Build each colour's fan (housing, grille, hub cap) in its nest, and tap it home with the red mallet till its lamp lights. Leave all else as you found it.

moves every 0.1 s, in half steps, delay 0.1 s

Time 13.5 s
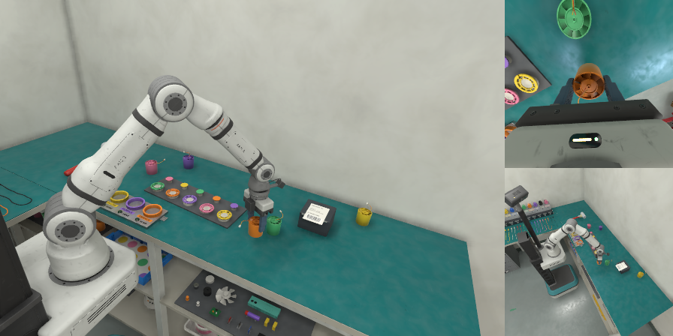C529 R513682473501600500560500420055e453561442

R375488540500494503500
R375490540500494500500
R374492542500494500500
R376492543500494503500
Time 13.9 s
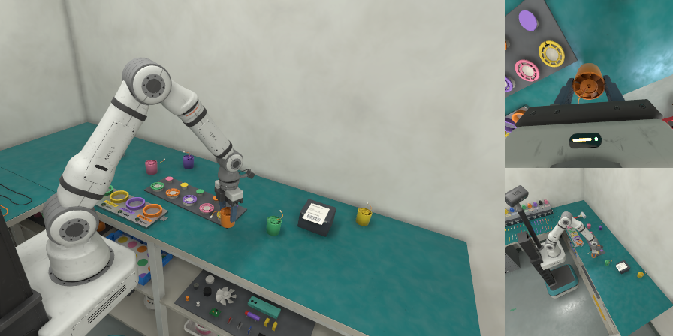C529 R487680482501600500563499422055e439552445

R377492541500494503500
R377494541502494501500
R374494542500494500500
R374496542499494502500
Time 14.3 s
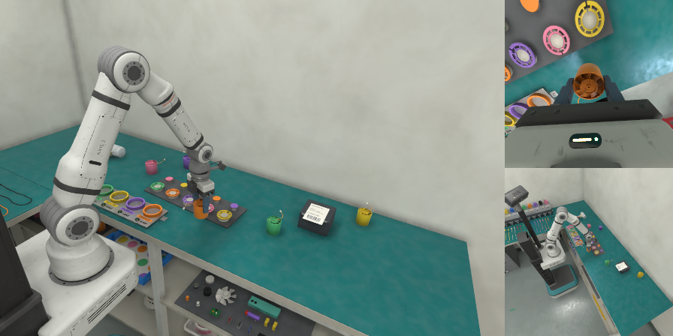C529 R461679490500600500566500425055e425546447

R376498543500494503500
R376500543502494501500
R379502543
R383506541502496501500
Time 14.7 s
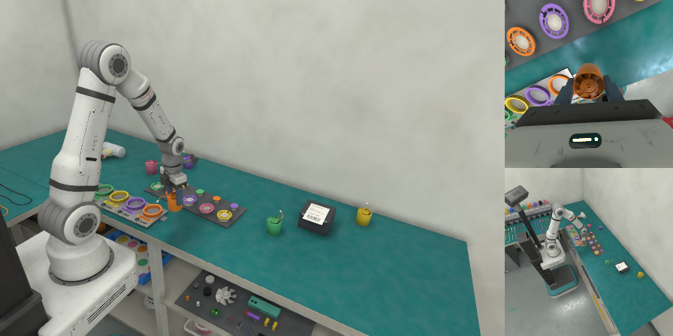C529 R435678499501600500569499428055e412544450

R395510538500494503500
R422516528
R450518519
R477512510
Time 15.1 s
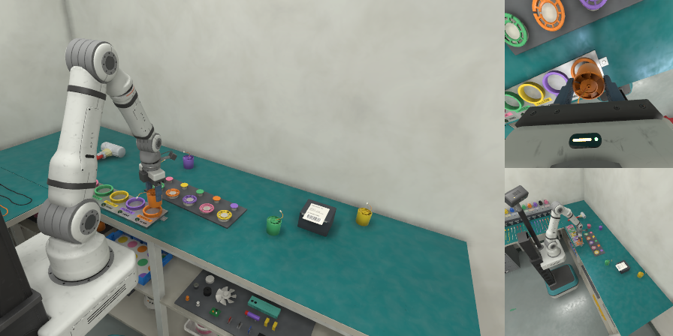C529 R415681505500600500571500430055e403545455

hold
hold
hold
hold
R498514499
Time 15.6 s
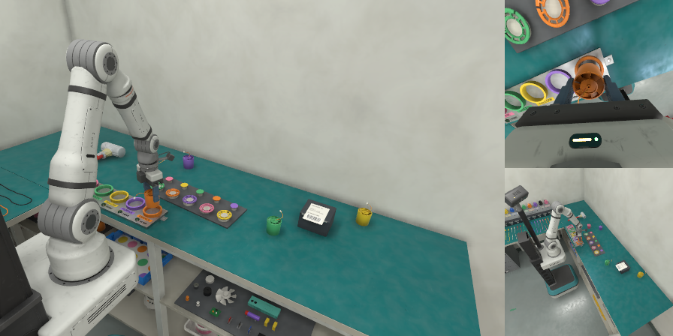C529 R414682506499600500571500430055e403545456

R497528498500500497500
R497536498
R498534499
R500530497
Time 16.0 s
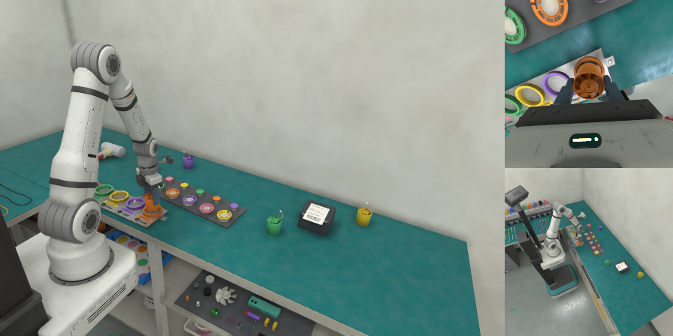C529 R414687506501600500571499430055e403547460

R501526498
R500514500
hold
R500504500
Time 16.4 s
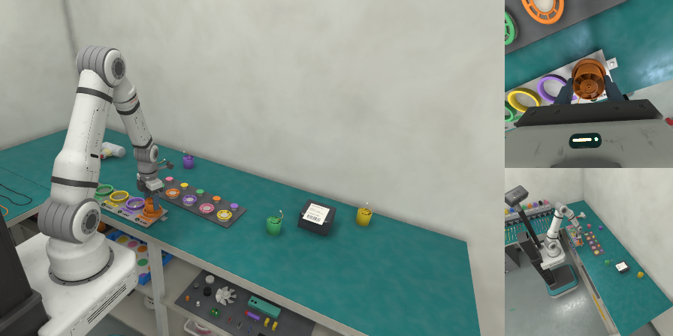C529 R414692505501600500571500430055e404549464

hold
hold
R500502500
R500502500500500500518
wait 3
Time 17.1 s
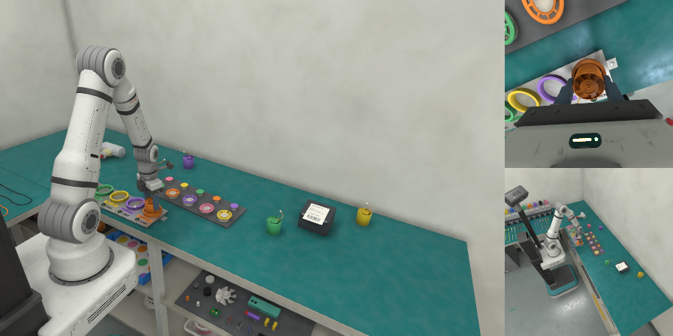C529 R414692505501600500571500430061e404550464

hold
hold
hold
hold
R500482500
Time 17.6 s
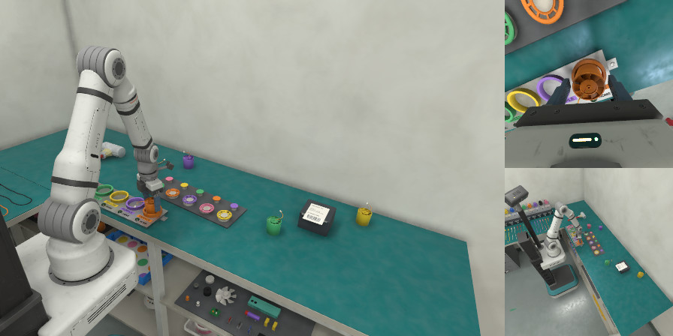C529 R414692505501600500571500430073e404550464

R499464502500498500500
R502442507500488500500
R508432522499474502500
R521442552499456502500
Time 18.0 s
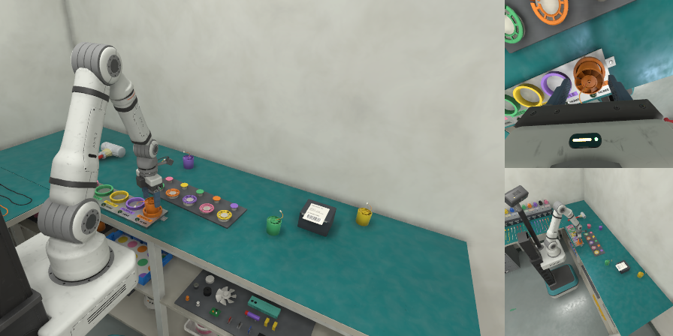C529 R414685506501600500573500432073e403546459

R533466578500444500500
R538498598500436500500
R542522603500434500500
R538540595500436500500
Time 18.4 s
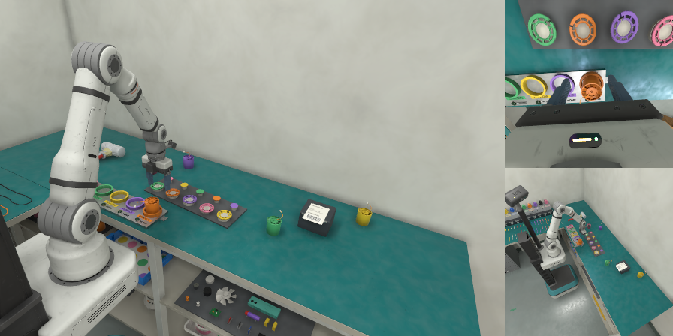C529 R420678520500600500593500463073e405548461

R531550577500444500500
R519548550500458500500
R510540526500474500500
R504524508502488501500
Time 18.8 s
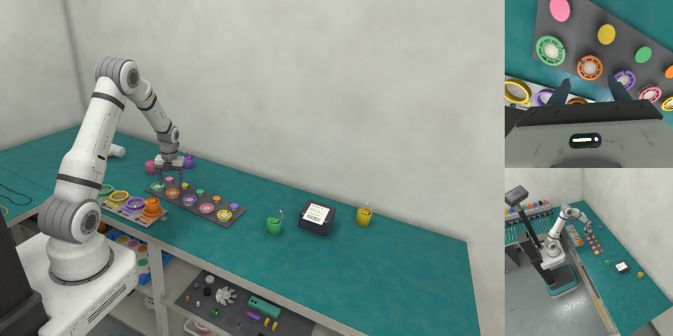C529 R426687536500600499600500502073e410559476

R500508503503496500500
R500500500
hold
hold
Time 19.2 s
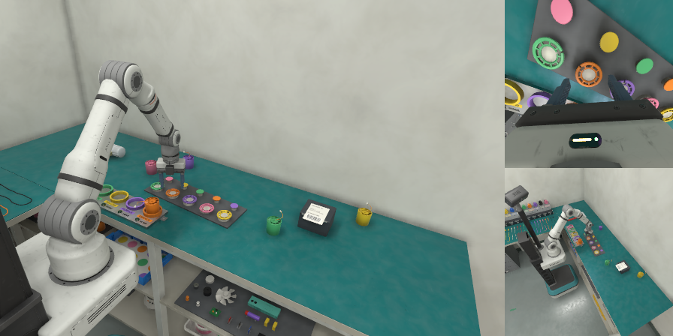C529 R427690538500600500600500508073e410561478

R501514498
R500530497
R498536499
R500530500
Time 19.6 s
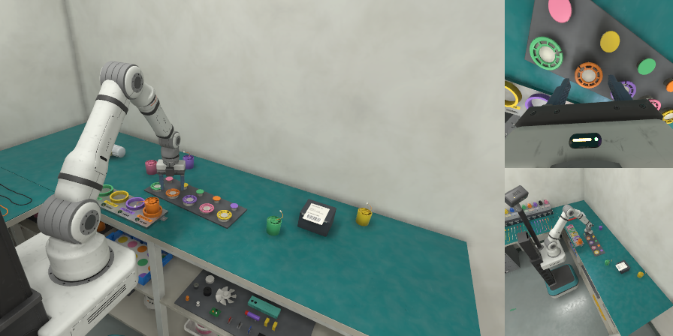C529 R427693537500600500600500508073e411562479

R500516500
hold
hold
R498500499500500500460
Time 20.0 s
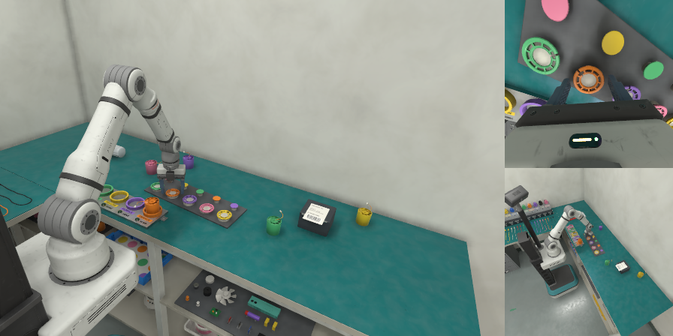C529 R427697537500600500600500508073e411564481

R500500500500500500460
R500500500500500500460
R500500500500500500460
R501500498500500500490
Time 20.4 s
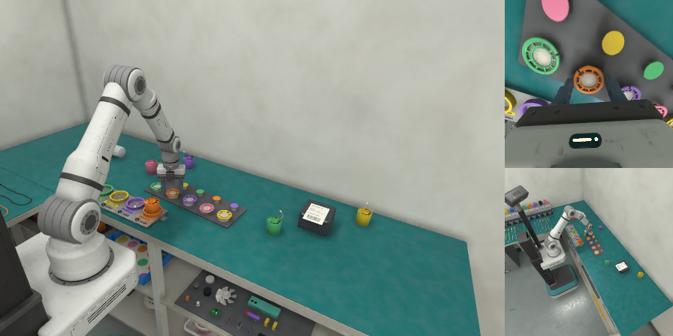C529 R427697537500600500600500508060e411565482

R500500500500500500490
R500500500500500500490
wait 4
R500484497500496500500
R498466493500490500500
R490450477500474500500
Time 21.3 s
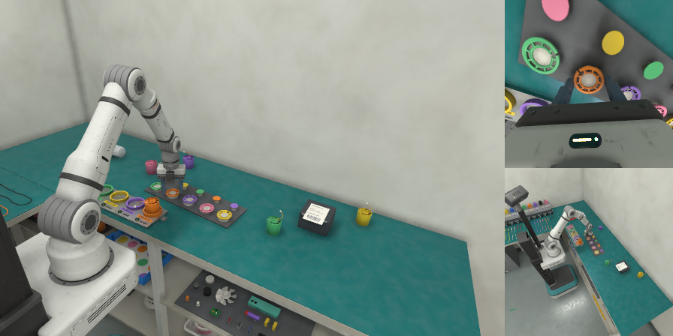C529 R427696537500600500600500509060e411564481

R482446458499456502500
R475448438499442502500
R472452425500436500500
R468458417500432500500
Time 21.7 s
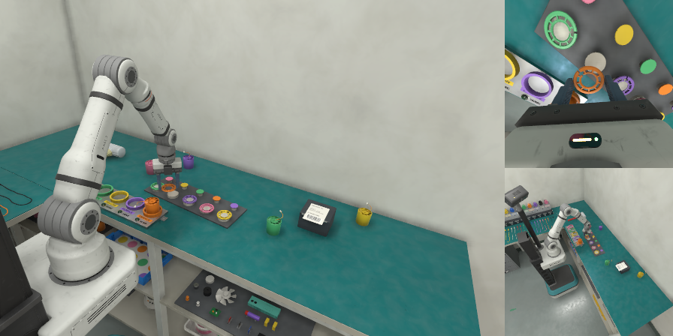C529 R423684528500600500591500541060e407552468

R465466415498434499500
R467482419498438499500
R472498428499446502500
R481514450499460502500
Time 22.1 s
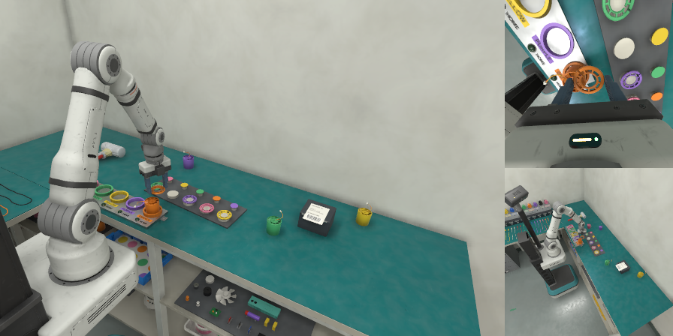C529 R417679513501600500567499574060e403546457

R489520471500474500500
R496516489
R498506496500496500500
hold
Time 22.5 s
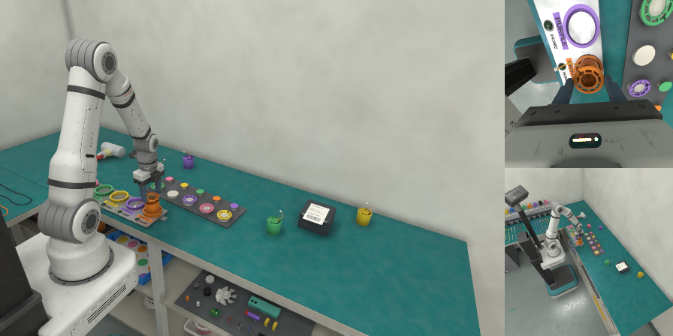C529 R414682505500600500550500586060e402545455

R500500500
hold
hold
R500508500
R500518500
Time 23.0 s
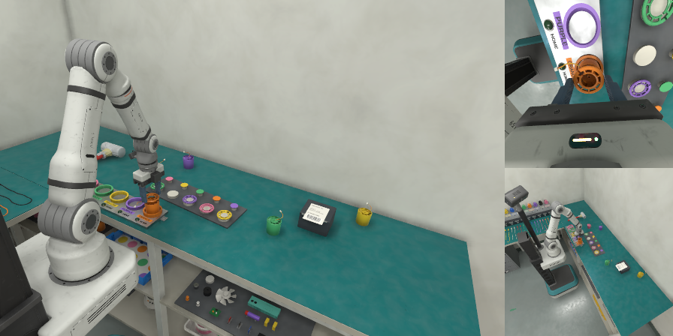C529 R414682505500600500550500587060e402545455

R500522500
R502518501
R500516500
R500520500
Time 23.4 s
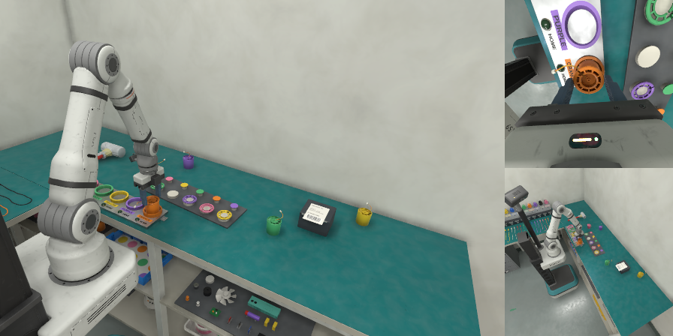C529 R414685505500600500550500587060e403546458

R500522500
hold
hold
hold
R500510500
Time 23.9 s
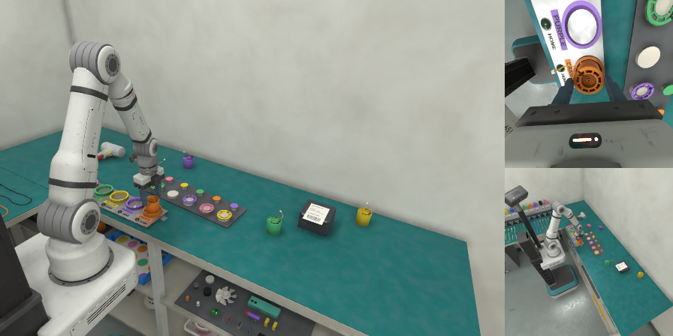C529 R414685505500600500550499587060e403546459

R500502500
R500500500
R500500500497500500514
hold
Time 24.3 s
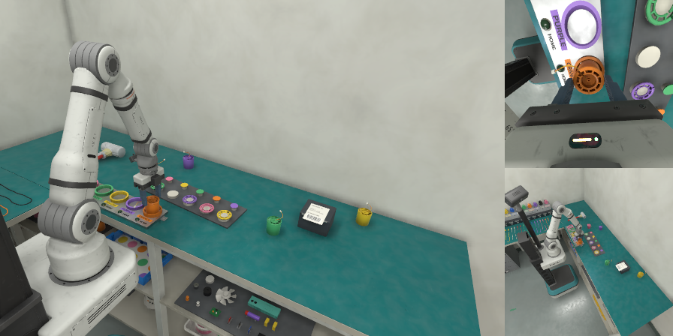C529 R414685505500600500550500587060e403546458

R500500500500500500500
hold
hold
hold
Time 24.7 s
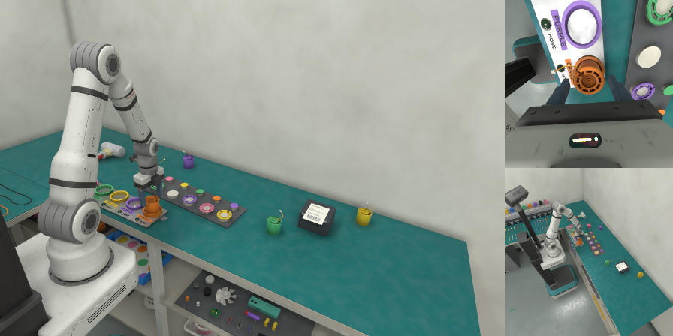C529 R414685505500600500550500587074e403546459

R502484501
R508468503500504500500
R532462514500518500500
R562468525500536500471
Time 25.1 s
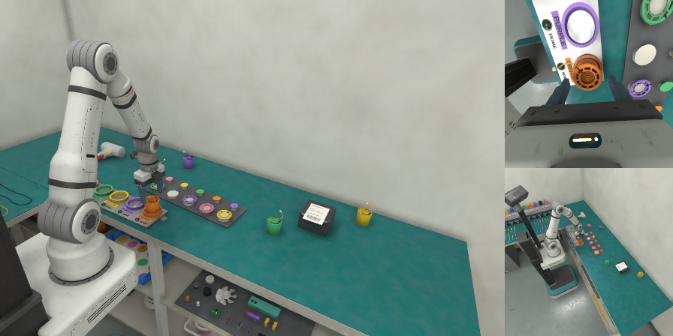C529 R415681506500600500552500585074e403545456

R595482541500554500500
R616492549500564500500
R625502554500570500500
R628510553500572500500
